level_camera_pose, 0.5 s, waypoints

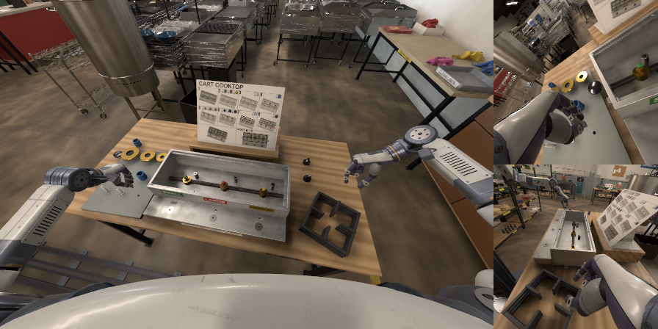R 389 511 317, -23 87 -44, -89 0 46, 17, tips 15 24 124, 15 70 125, 6 43 74, -10 40 66, -21 39 59. L -501 592 365, -1 100 1, 4 1 -100, 2, tips 15 -38 124, 25 -56 126, 6 -53 125, -9 -40 59, -21 -39 54. Base. Head 0 52. Camera 1523, 0 79 62, 100 0 0
R597628329477587456411500546017t500500500i500500500m500500500r500500500l500500500 L375648341499600501504501400002t500500500i500500500m500500500r500500500l500500500 B500500500 E500500

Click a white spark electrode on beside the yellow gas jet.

Ri500499500r500500499l500500499 L400636344500600500478500403000t502485494i497511496m500506497r500499499l500499498
